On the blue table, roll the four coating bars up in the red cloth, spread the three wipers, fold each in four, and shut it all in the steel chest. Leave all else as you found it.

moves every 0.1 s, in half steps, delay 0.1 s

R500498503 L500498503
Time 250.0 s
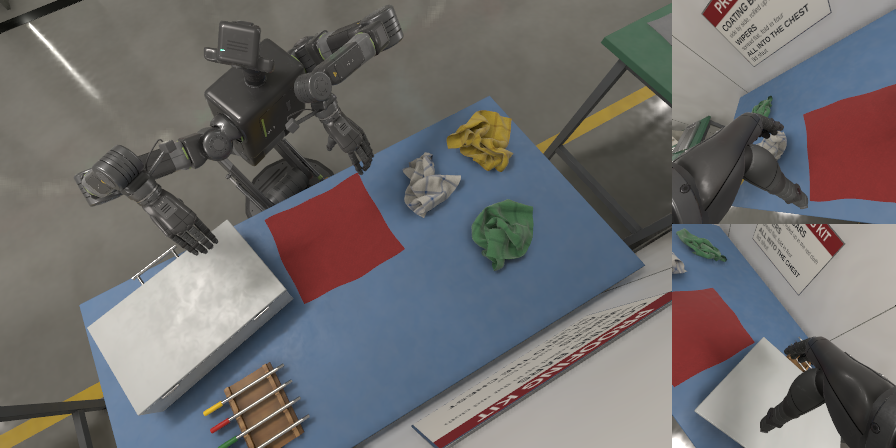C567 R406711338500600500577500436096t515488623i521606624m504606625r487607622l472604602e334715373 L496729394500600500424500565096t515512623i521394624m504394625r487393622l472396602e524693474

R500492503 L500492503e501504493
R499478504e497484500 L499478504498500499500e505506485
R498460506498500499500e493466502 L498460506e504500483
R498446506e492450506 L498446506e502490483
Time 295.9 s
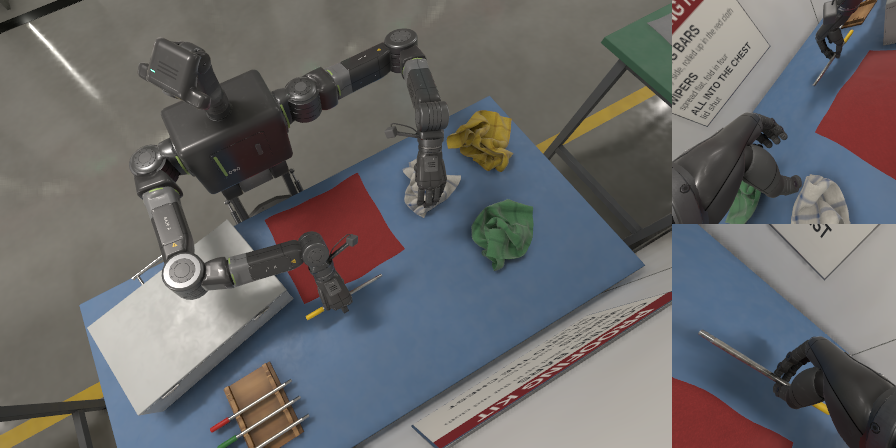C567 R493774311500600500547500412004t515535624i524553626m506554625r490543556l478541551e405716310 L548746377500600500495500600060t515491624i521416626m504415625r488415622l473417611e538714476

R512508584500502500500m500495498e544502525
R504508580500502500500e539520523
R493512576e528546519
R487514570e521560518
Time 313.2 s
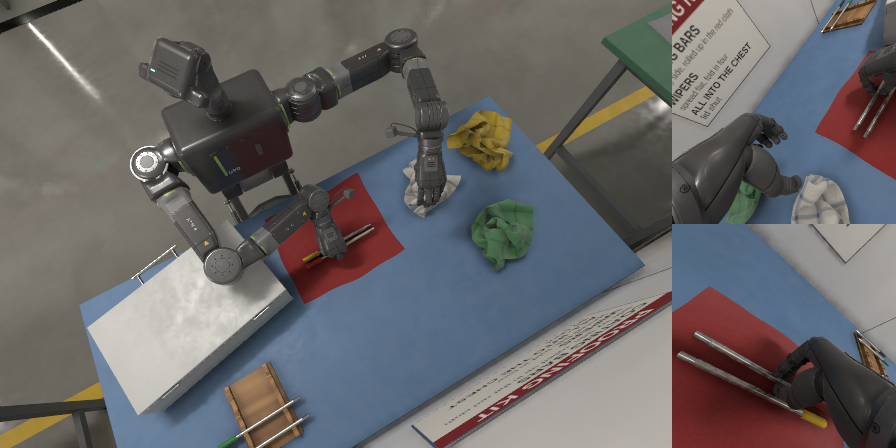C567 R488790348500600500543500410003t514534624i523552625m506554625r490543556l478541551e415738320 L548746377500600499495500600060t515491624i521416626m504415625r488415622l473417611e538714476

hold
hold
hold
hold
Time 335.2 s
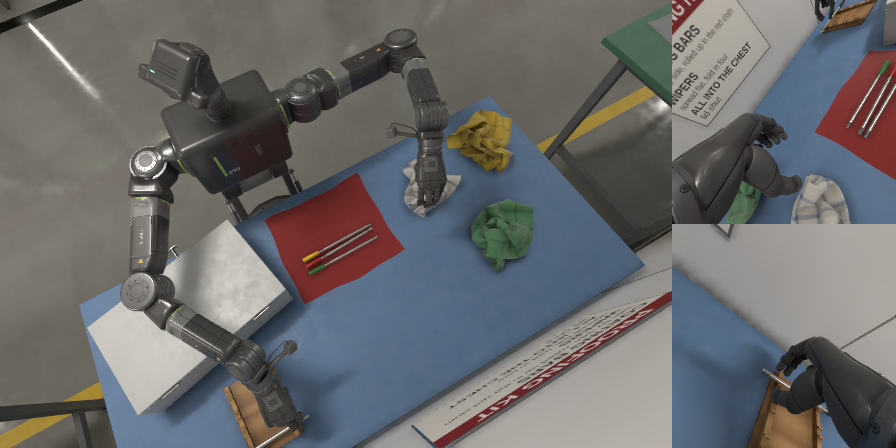C567 R456773231510598485551483416026t515527624i523568625m506567626r490540566l478539559e372728302 L548746377500600500495500600060t515491624i521416626m504415625r488415622l473417611e538714476

R434504430494500498500
R442508439
R453514454
R465520467498500499500
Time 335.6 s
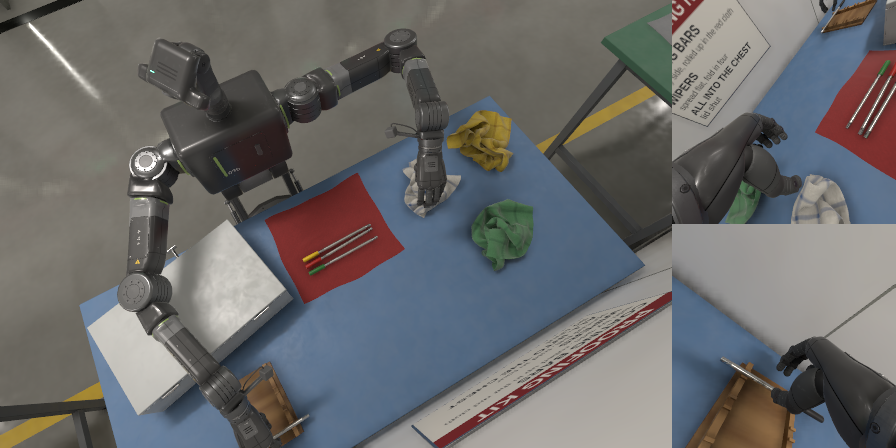C567 R443775217511598483551480416026t515527624i523568625m506567626r490540566l478539559e371729303 L548746377500600500495500600060t515491624i521416626m504415625r488415622l473417611e538714476

R477528480
R485530487
R490530494
R494528498e507508501
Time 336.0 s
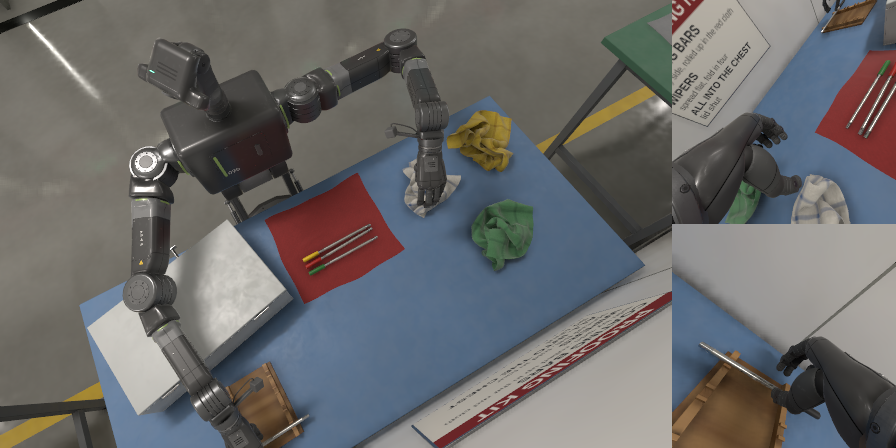C567 R439781213511598482551479416026t515527624i523568625m506567626r490540566l478539559e373732303 L548746377500600500495500600060t515491624i521416626m504415625r488415622l473417611e538714476

R497528500e509506502
R497522500
R496516502
hold
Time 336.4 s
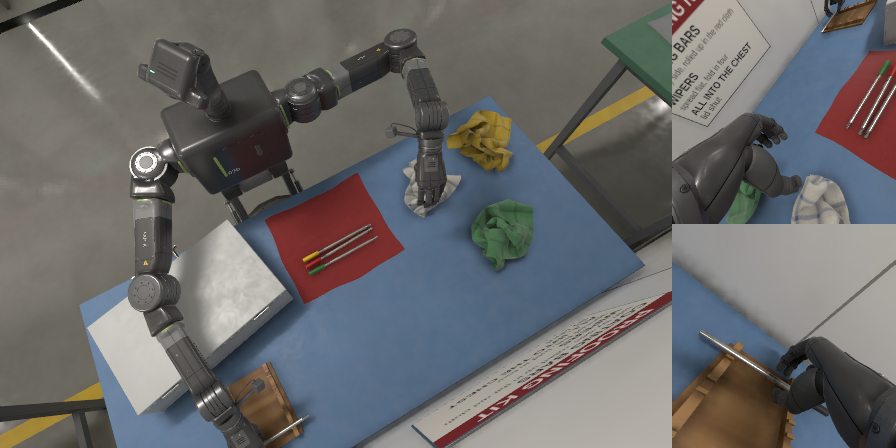C567 R439787213511598482550479416026t515527624i523568625m506567626r490540566l478539559e374734304 L548746377500600500495500600060t515491624i521416626m504415625r488415622l473417611e538714476

hold
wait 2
Rt500504500i500497500m500496500
Rt500506500i500495500m500494500
Ri500495500m500494500
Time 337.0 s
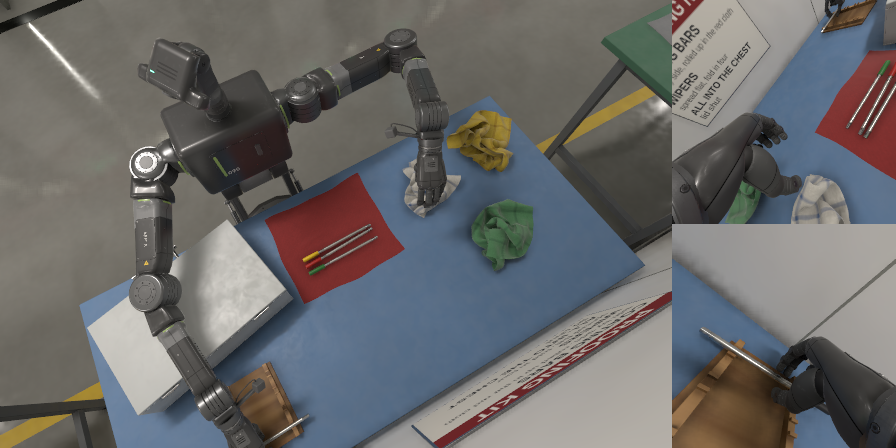C567 R439787213511598482550479416020t515530624i523565626m506564626r490540566l478539559e374734304 L548746377499600500495500600060t515491624i521416626m504415625r488415622l473417611e538714476

Rt500505500i500495500m500494500
Rt500504500i500495500m500494500
Rt500504500i500495500m500494500
Rt500504500i500494500m500494500
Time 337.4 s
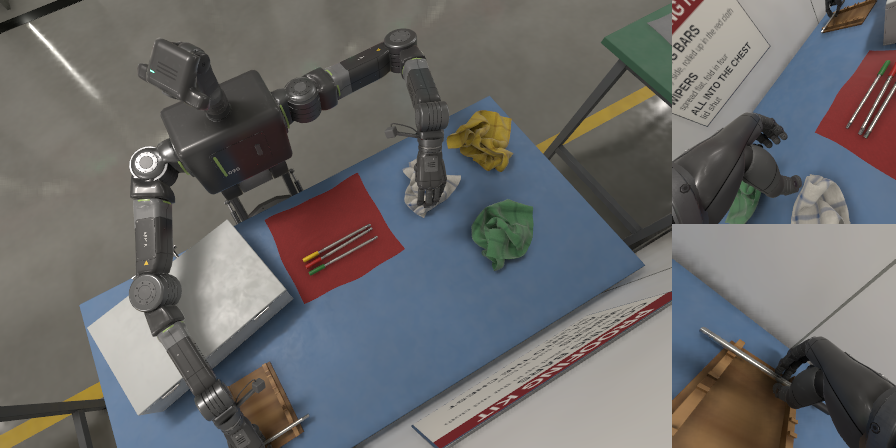C567 R439787213511598482550479416008t515535625i523559626m506556626r490540566l478539559e374734304 L548746377499600500495500600060t515491624i521416626m504415625r488415622l473417611e538714476

Rt500500499i500494500m500494499
Ri500494500m500499499
Rt500505499i500498499m500497498
Rt501512497i499498498m499496498r500500499l501500499
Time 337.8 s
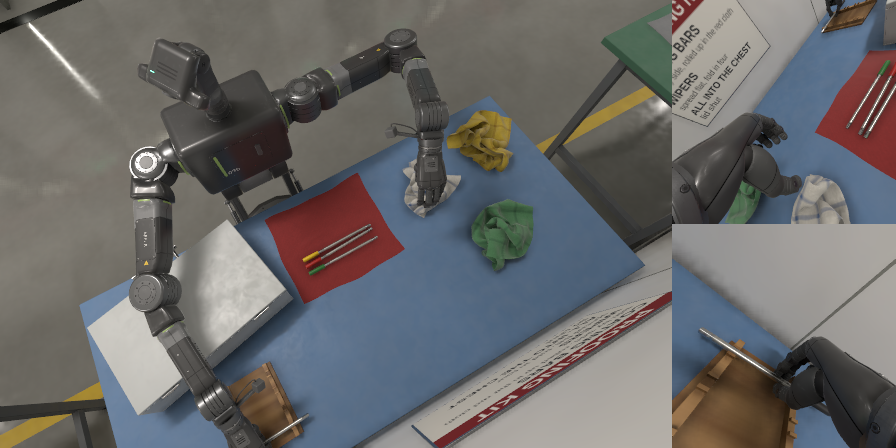C567 R439787213511598482550479416005t515534624i524554626m507554626r490540566l478539559e374734304 L548746377499600500495500600060t515491624i521416626m504415625r488415622l473417611e538714476

Rt502517495i499496497m499493497r500500497l501500497
Rt501516495i499494498m499492497
Rt501513496i499494498r500500497l501500497
Rt500507498i499494498r500500497
